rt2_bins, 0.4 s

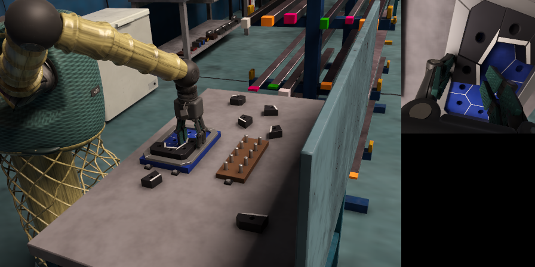R 623 -138 52, 0 0 -100, -99 16 0, 57. Base. Camera 1035 -1237 687, -29 84 -47, 95 29 -8

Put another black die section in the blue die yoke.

0 128 128 132 128 128 128 133 128 128 128
